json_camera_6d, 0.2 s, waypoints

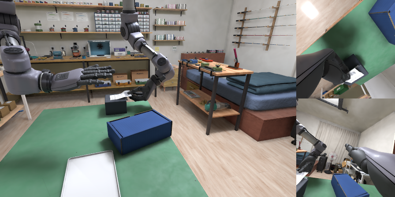R -187 -32 590, 64 47 62, 75 -56 -35, 27, tips 56 104 74, 30 141 100, 5 151 106, -20 145 98, -44 122 85. L -90 -19 819, -97 9 -22, 0 -93 -37, 0, tips 15 -39 124, 21 -49 125, 5 -50 125, -11 -47 122, -28 -48 109. Base. Camera 358, 0 -93 -36
{"right": {"position": [-0.187, -0.032, 0.590], "rotation": [-0.183, -0.684, 0.706, 0.750, -0.561, -0.350], "gripper": 0.027, "thumb": [0.056, 0.104, 0.074], "index": [0.030, 0.141, 0.100], "middle": [0.005, 0.151, 0.106], "ring": [-0.020, 0.145, 0.098], "little": [-0.044, 0.122, 0.085]}, "left": {"position": [-0.090, -0.019, 0.819], "rotation": [0.235, 0.355, -0.905, -0.003, -0.931, -0.366], "gripper": 0.000, "thumb": [0.015, -0.039, 0.124], "index": [0.021, -0.049, 0.125], "middle": [0.005, -0.050, 0.125], "ring": [-0.011, -0.047, 0.122], "little": [-0.028, -0.048, 0.109]}, "base": [0.000, 0.000, 0.000]}

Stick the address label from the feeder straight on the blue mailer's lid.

{"right": {"position": [-0.185, -0.001, 0.574], "rotation": [-0.241, -0.610, 0.755, 0.782, -0.582, -0.221], "gripper": 0.026, "thumb": [0.056, 0.104, 0.074], "index": [0.030, 0.143, 0.097], "middle": [0.005, 0.150, 0.106], "ring": [-0.020, 0.145, 0.098], "little": [-0.045, 0.122, 0.085]}, "left": {"position": [-0.090, -0.041, 0.811], "rotation": [0.236, 0.347, -0.908, -0.002, -0.934, -0.357], "gripper": 0.000, "thumb": [0.016, -0.051, 0.120], "index": [0.020, -0.043, 0.123], "middle": [0.005, -0.047, 0.123], "ring": [-0.010, -0.047, 0.122], "little": [-0.028, -0.048, 0.109]}, "base": [0.000, 0.000, 0.000]}
